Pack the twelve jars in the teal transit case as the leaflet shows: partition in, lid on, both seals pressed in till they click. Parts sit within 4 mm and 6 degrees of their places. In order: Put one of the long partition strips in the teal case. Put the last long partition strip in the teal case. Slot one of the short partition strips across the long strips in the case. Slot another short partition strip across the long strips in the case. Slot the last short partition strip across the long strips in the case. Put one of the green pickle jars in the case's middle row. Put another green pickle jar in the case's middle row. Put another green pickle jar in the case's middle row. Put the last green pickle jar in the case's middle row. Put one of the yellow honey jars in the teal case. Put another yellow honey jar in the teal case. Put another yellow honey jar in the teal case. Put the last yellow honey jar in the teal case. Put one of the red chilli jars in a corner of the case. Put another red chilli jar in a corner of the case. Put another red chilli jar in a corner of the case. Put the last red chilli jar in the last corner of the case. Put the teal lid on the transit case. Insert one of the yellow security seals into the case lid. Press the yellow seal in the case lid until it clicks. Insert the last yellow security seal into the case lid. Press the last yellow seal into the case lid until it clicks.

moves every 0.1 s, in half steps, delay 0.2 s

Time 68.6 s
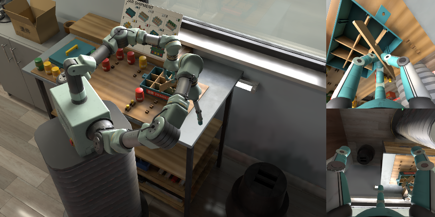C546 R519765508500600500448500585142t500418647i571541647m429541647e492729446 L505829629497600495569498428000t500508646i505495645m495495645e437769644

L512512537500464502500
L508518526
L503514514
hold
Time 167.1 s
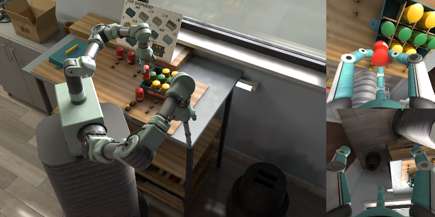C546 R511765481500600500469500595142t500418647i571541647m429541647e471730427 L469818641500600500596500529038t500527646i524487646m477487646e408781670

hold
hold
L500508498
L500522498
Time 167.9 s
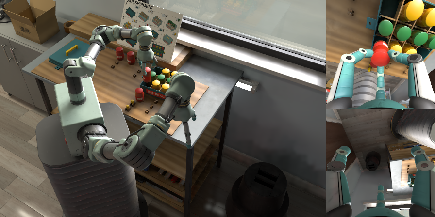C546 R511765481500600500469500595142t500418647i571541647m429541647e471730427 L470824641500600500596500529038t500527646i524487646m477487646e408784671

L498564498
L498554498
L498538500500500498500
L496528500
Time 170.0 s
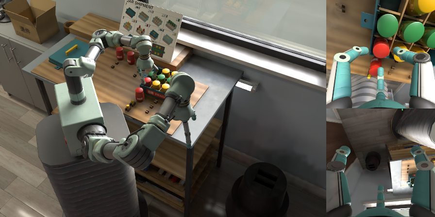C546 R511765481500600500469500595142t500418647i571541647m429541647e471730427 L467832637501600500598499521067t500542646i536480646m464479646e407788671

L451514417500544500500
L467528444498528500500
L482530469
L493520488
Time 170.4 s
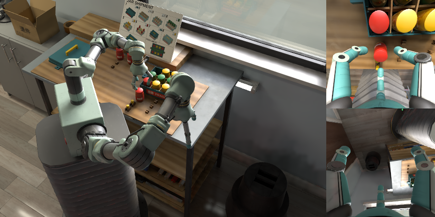C546 R511765481500600500469500595142t500418647i571541647m429541647e471730427 L459834623501600501600499494069t500543646i536479646m463478646e410789670

hold
L498500500
hold
hold
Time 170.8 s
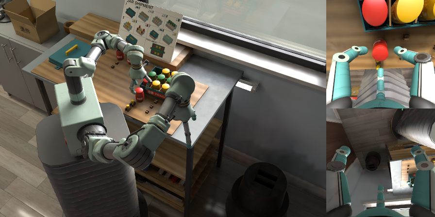C546 R511765481500600500469500595142t500418647i571541647m429541647e472730427 L459837621501600499600499493069t500543646i536479646m463478646e410791670

hold
hold
L500500500
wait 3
L498516500t500496500i497502500m504502500
L498534500t500489500i490506500m510506500
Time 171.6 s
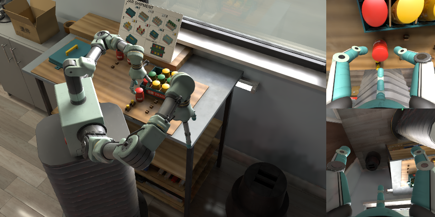C546 R511765481500600500469500595142t500418647i571541647m429541647e472730427 L459837621501600499600499493069t500543646i536479646m463479646e410791670

L496534500t500489500m510506500
L498520500502500500500t500489500i490505500m510506500
Lt500497500i496502499m505503499
L498500498t500488496i484509494m516509494
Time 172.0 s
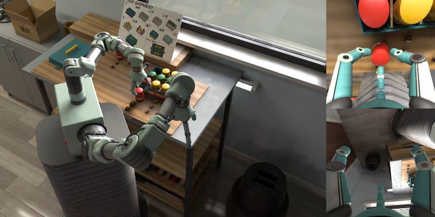C546 R511765481500600500469500595142t500418647i571541647m429541647e471730427 L459842622500600500600500493046t500531646i527485646m473484647e409793670

Lt500479491i474515486m527516485
L498496498t500476489i471517483m530517482
L498484498t500478490i472516484m528516483
L498470498i473515485m527515484
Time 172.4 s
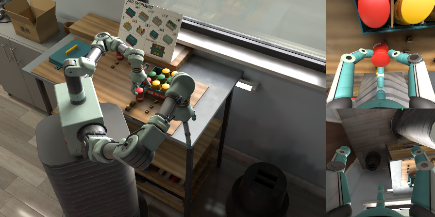C546 R511765481500600500469500595142t500418647i571541647m429541647e472730427 L459842622500600500600500493037t500527645i523487645m477487645e409794670

L504442500t500479491i474514486m526515486
L512416499t500480491i475514486
L530396498m525514486
L550394497500502500500t500481492i476514487
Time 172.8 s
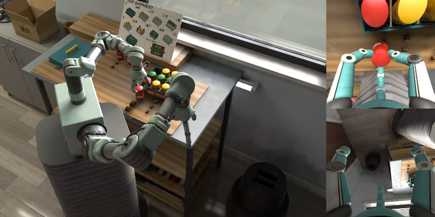C546 R511765481500600500469500595142t500418647i571541647m429541647e471730427 L460835622500600500600500493037t500527645i523487645m476487645e411790670

L578410495
L598430494m525514487
L614454493500502500500m524514487
L620474495
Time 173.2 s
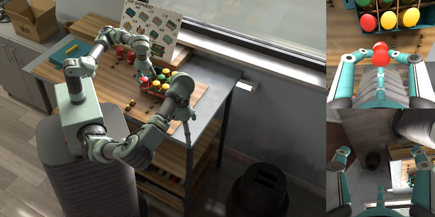C546 R511765481500600500469500595142t500418647i571541647m429541647e472730427 L474818621500600500600500492037t500527645i523487645m476487645e421780666

L622488495i477513487
L622496497500502498500
L616500495
L604504496502502498500
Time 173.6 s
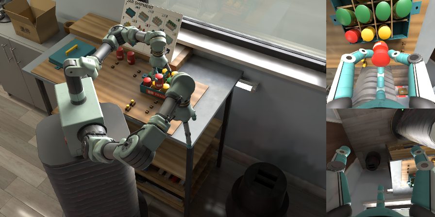C546 R511765481500600500469500595142t500418647i571541647m429541647e471730427 L493816620499600500600500491037t500527645i523487645m476487645e436775658

L578508497
L552510499
L524508501
hold
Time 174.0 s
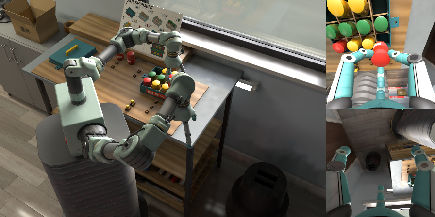C546 R511765480500600500469500595142t500418647i571541647m429541647e471730427 L509818620500600500600500490037t500527645i523487645m476487645e446774651

L498498500
hold
hold
L496508500
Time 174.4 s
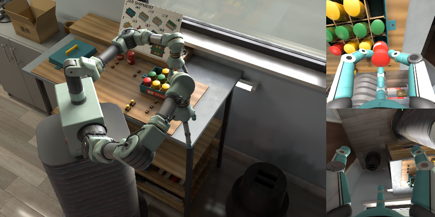C546 R511765481500600500469500595142t500418647i571541647m429541647e471730427 L509818620500600500599500490037t500527645i523487645m476487645e447774650

L496520500
L496542500
L496556500
L496570500
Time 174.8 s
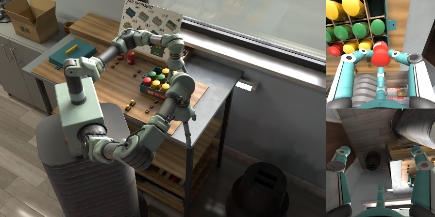C546 R511765480500600500469500595142t500418647i571541647m429541647e471730427 L509822620500600500600500490037t500527645i523487645m476487645e447777651

L496572500
L498566500
L498554500e504544500
L496540500e502540498
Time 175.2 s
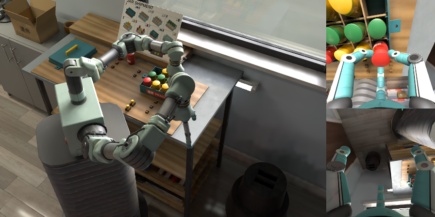C546 R511765481500600500469500595142t500418647i571541647m429541647e471730427 L509834620500600500600500490037t500527645i523487645m476487645e447785652

L496528500e502530498
L496514500e502516498
Le502508498
hold
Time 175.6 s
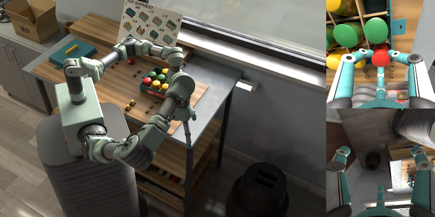C546 R511765481500600500469500595142t500418647i571541647m429541647e471730427 L509841620500600500600500490037t500527645i523487645m476487645e447790652

L498498500
hold
Lt500486494i482511491m519510491
Lt500495499i494504498m507504498
Lt500501500i501500500m499500500
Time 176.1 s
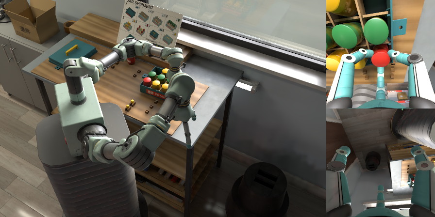C546 R511765481500600500469500595142t500418647i571541647m429541647e471730427 L509841620500600500600500490037t500527645i523487645m476487645e446791652

Lt500502500i501499500m498499500
L498496500t500503500i502499500m498499500
L498484500t500504500i503498500m497499500
L496470502t500512500i512493500m489494500
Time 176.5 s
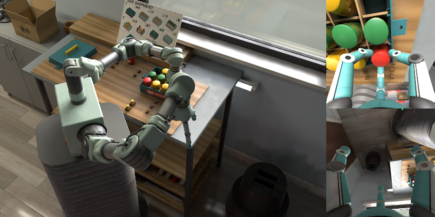C546 R511765481500600500469500595142t500418647i571541647m429541647e471730427 L509841620500600500600500490043t500530646i525486646m474485646e447790652

L483458519t500511501i511494501
L466452540498498500500
L444458568498490500500t500503500m497498500
L427468589500482500500i501499500
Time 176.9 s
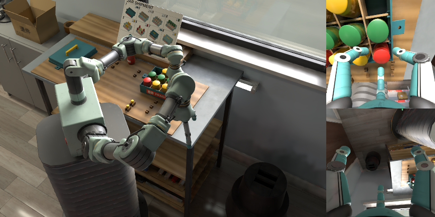C546 R511765480500600500469500595142t500418647i571541647m429541647e471730427 L507835623500600500600500490066t500541647i536480646m464480646e444787654

L418482603500476500500t500501500i501499500
L414488607500474500500
L414494607500472500500
L416496605500472502500
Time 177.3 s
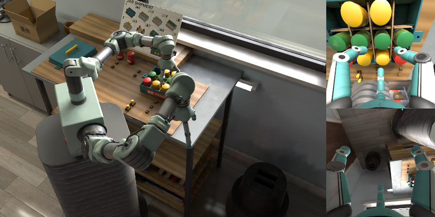C546 R511765481500600500469500595142t500418647i571541647m429541647e471730427 L495831639501600500600499502069t500543646i537479647m463479646e429785663

L416498605500472502500
L416498605500474502500
L414498607500474500500
L414498607500474500500
